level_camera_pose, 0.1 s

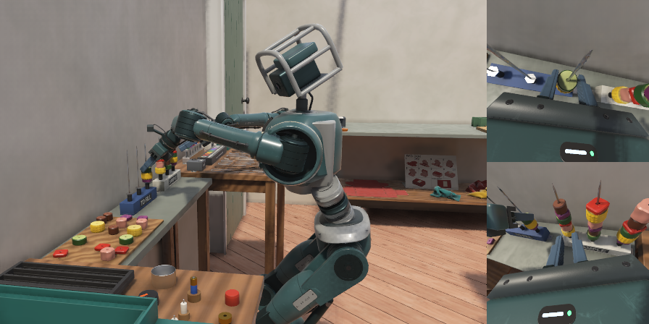R -254 314 1769, -84 50 -21, -24 1 97, 16. L -368 358 1597, -68 73 12, 17 0 99, 36. Base. Camera 1264, 0 21 98, 100 0 0
R436578692416550479476501597016 L408589649432573512517500599036 B500500500

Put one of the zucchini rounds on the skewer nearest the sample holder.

L408589649432573512517500599051
